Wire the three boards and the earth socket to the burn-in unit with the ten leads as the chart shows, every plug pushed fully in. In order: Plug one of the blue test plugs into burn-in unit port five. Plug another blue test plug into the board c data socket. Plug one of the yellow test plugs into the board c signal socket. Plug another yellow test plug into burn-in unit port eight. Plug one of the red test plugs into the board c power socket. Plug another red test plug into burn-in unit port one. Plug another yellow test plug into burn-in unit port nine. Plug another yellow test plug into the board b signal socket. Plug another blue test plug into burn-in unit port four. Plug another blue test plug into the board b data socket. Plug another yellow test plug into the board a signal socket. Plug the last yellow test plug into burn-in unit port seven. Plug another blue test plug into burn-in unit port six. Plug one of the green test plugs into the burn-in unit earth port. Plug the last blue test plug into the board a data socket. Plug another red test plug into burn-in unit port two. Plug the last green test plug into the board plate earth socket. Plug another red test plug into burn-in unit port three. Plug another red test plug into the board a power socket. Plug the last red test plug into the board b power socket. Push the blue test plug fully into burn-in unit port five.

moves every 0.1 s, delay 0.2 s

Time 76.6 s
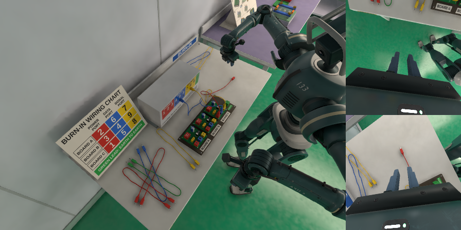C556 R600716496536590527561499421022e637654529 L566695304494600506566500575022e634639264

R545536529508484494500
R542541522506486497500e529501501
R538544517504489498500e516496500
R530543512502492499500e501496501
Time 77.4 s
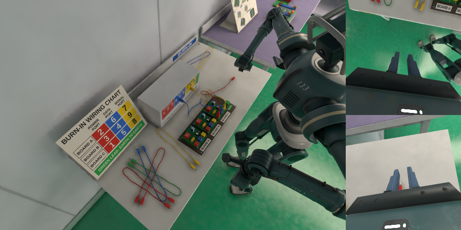C556 R632746516532577556587500451022e654658530 L566695304494600506566500575022e634638264

hold
hold
hold
hold
hold
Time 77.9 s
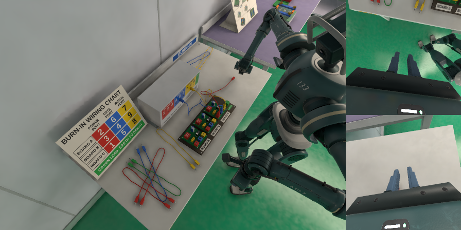C556 R633750517531577556587500451022e651659530 L566695304494600506566500575022e634638264

hold
R493500499500501500500
R486499496500503500500
R479496489500508500500
R476494481500513500500
R479495477500516500500
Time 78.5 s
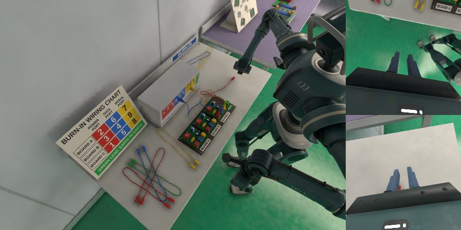C556 R631750516532577556587500451022e649660530 L566695304494600506566500575022e634638264

R485498479500515500500
R492503487500510500500
R497507495
R500506499
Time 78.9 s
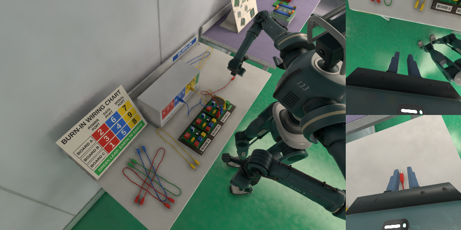C556 R622749509541577549576500435022e637662529 L566695304494600506566500575022e634638264

hold
hold
hold
hold
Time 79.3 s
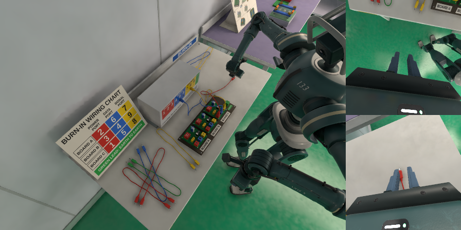C556 R621750506544577546572500431022e634663528 L566695304494600506566500575022e634638264

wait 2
R496505504
R493510508500500499500
R493517508
R494521506
R496520503
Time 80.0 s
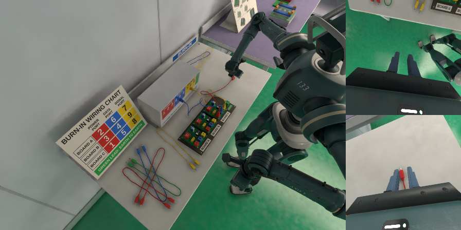C556 R619752508545577546572500431022e633664528 L566695304494600506566500575022e634638264

R498516501
R500511500
R500507500
R500503500
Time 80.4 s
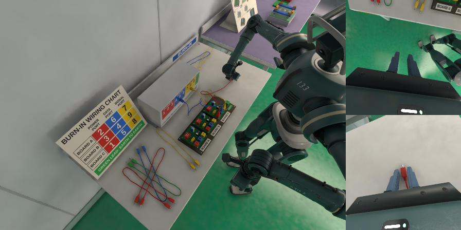C556 R618760510545576546572499431022e628667526 L566695304494600506566500575022e634638264

hold
hold
R500500500500500500478
hold
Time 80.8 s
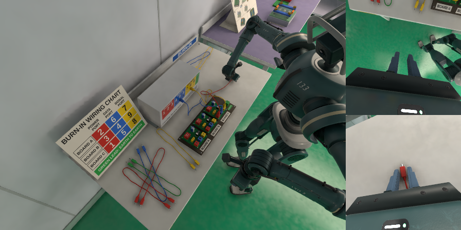C556 R618762510545576546572500431022e627668525 L566695304494600506566500575022e634638264

hold
hold
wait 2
R499491500
R498479499500499500500
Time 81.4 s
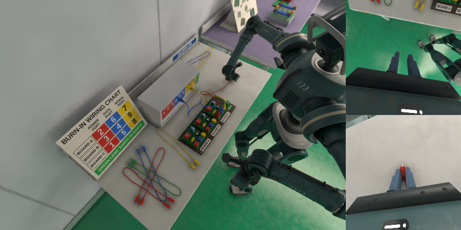C556 R618762510545576546572500431013e627668525 L566695304494600506566500575022e634638264

R494462496500498500500
R488449493500496500500
R480443488499494501500
R474443483499492501500
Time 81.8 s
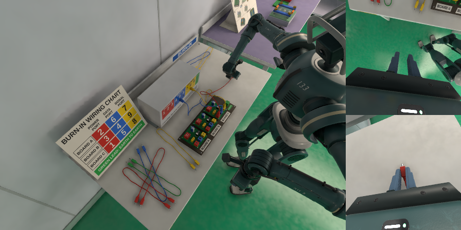C556 R617756509544577547573500432013e631665527 L566695304494600506566500575022e634638264

R467448478498489502500
R462453472496486502500
R459460466494484503500
R458467461492483504500
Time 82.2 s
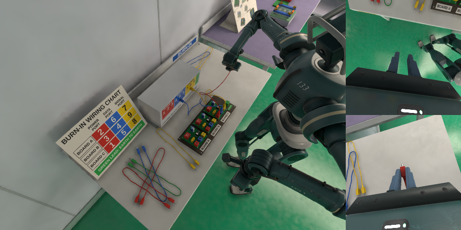C556 R606731502536579550581500441013e632660528 L566695304494600506566500575022e634638264

R457475456489481505500
R456481453487480505500
R455488451488479504500e463490479
R455492450489479503500
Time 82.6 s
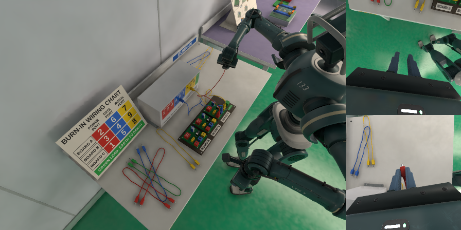C556 R588716486519586547593499463013e618657523 L566695304494600506566500575022e634638264

R456495449491479502500
R456498449493479501500
R456500450496479500500
R455500450500479500500
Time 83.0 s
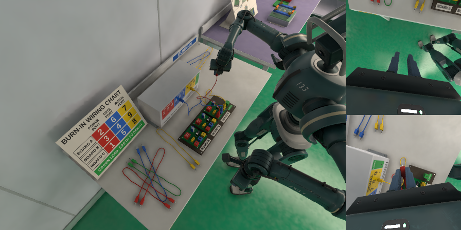C556 R569712466503593536600500492013e602654512 L566695304494600506566500575022e634639264

R455501451503480502500
R455502452506480503500
R455504453508480504500
R454505453510481505500
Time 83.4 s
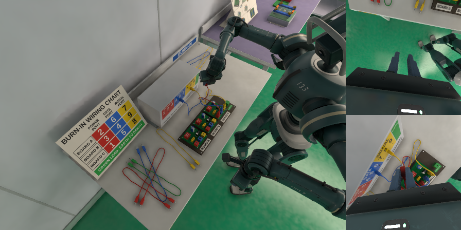C556 R550712445493594534597500522013e585653494 L566695304494600506566500575022e634639264

R454508454511481506500
R454512455511480507500
R455518456510480508500
R456525459508480508500
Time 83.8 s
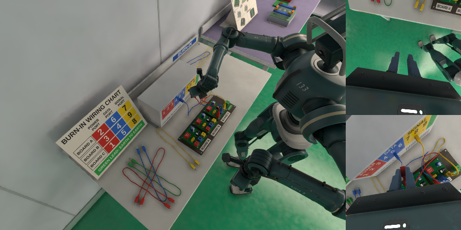C556 R531714425477588542588500548013e575653469 L566695304494600506566500575022e634639264

R458535465506481506500
R460542474504483505500
R465542487502487504500
R471536499501492503500
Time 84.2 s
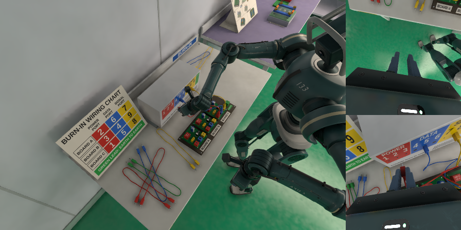C556 R513724408458580543571499571013e574660446 L566695304494600506566500575022e634639264

R480526506500496501500
R488516507
R494507505
hold
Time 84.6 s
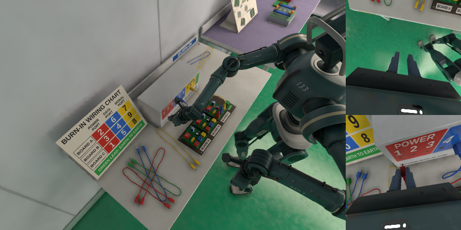C556 R501739405450578539561500579013e576671436 L566695304494600506566500575022e634639264

R500501501
hold
hold
hold
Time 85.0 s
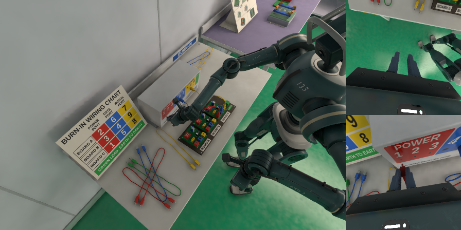C556 R500741406450578538561500579013e577672435 L566695304494600506566500575022e634639264

hold
R499500501
R497501502500499501500
R495501502
R495501503
R496500502
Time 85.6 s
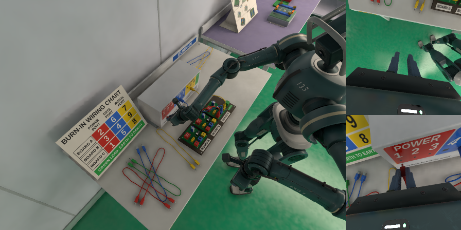C556 R499741407450578538561500579013e577672436 L566695304494600506566500575022e634639264

R496500503
R496500503
R495500503501500500500
R495500504
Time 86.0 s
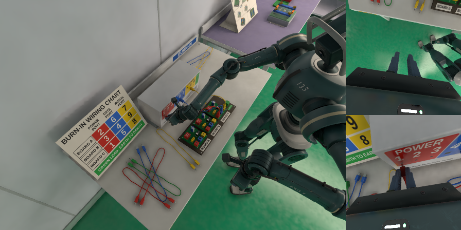C556 R497741408449577538560501580013e577673435 L566695304494600506566500575022e634639264

R494500505501500501500
R492500506
R491500507
R491500507
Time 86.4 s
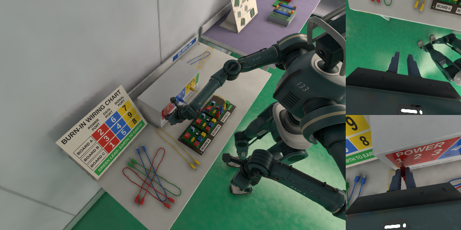C556 R496741409449577538560500580013e577673434 L566695304494600506566500575022e634639264

hold
hold
R494500505
hold
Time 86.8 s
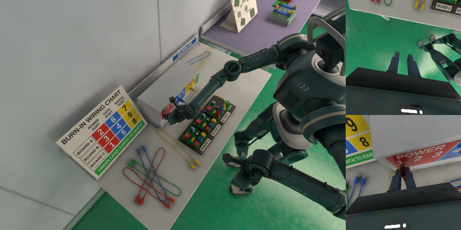C556 R496741409450577538560500580013e578674433 L566695304493600506566500575022e634639264

R495500504
R497499502
R499499500501500502510
R500499500500500502509
R500499500500500501500
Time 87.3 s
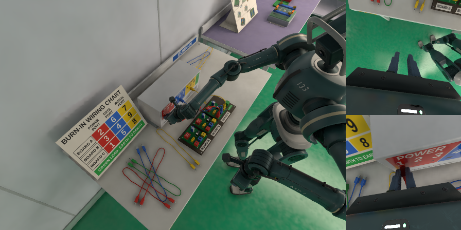C556 R495741409449577539560500580013e578674433 L566695304494600506566500575022e634639264

hold
R500498499
R502493498
R506485496
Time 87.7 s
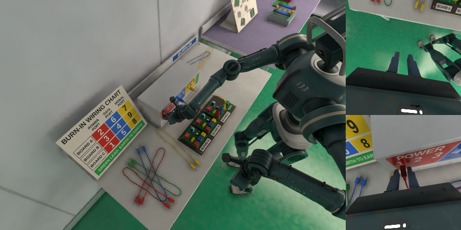C556 R495741409448576539560500580022e577673434 L566695304494600506566500575022e634639264

R510473493
R512462491
R511456492
R509455494
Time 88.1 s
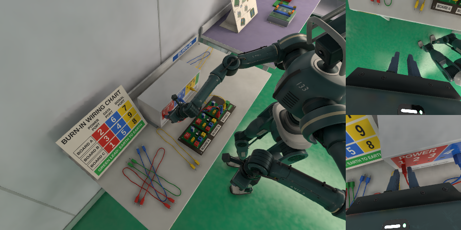C556 R498732407448576539560500580022e576668437 L566695304494600506566500575022e634639264

R506459496
R503467498
R501478500
R501487500
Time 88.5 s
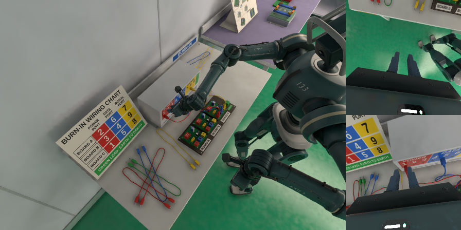C556 R501715405448576539560500580022e574657441 L566695304494600506566500575022e634639264

R500494500
hold
hold
hold
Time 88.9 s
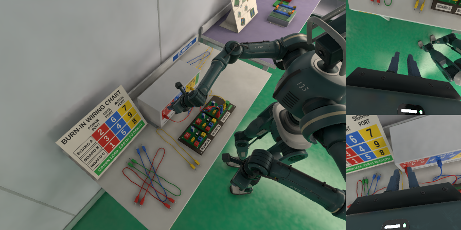C556 R501709405448576539560500580022e574653442 L566695304494600506566500575022e634639264

hold
R501502498498500499500
R503505496496500498500
R505509493493501497500
R507512490490501495500e499501503
R508513486487502494500e500500504
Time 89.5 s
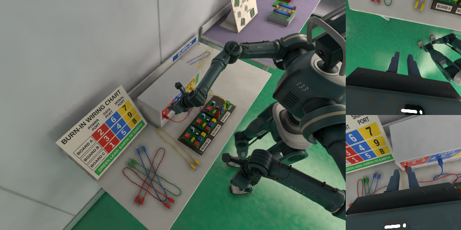C556 R502710404449578537560502580022e574653443 L566695304494600506566500575022e634639264

R510514483484503493500e499504505
R513515479481504491500e500506508
R515513475479505490500e499506508
R517511471476506489500e499506508
